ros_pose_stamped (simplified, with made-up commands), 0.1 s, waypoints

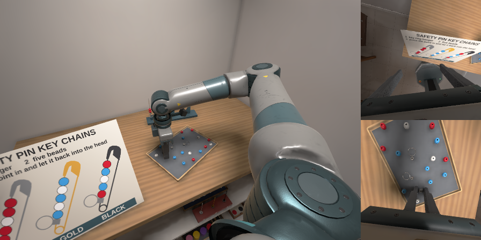R 501 -395 840, -1 0 -100, -85 52 0, 21. L 514 94 1172, 0 0 -100, 0 -100 0, 128. Base. Head -48 37. Camera 114 -66 1406, 54 -59 -60, -74 -67 0
right_pose: {position: {x: 0.5010, y: -0.3953, z: 0.8401}, orientation: {x: 0.487, y: -0.873, z: -0.001, w: 0.003}}
right_gripper: {position: 0.0206}
left_pose: {position: {x: 0.5142, y: 0.0942, z: 1.1718}, orientation: {x: -1.000, y: -0.001, z: 0.001, w: 0.001}}
left_gripper: {position: 0.1280}
base: {forward: 0.0000, left: 0.0000, turn_left: 0.000}
head: {pan: -0.831, tilt: 0.643}

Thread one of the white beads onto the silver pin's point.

right_pose: {position: {x: 0.5012, y: -0.3952, z: 0.8380}, orientation: {x: 0.487, y: -0.873, z: 0.000, w: 0.001}}
left_pose: {position: {x: 0.5138, y: 0.0943, z: 1.1719}, orientation: {x: -1.000, y: -0.001, z: 0.001, w: 0.000}}
base: {forward: -0.0002, left: -0.0001, turn_left: 0.000}
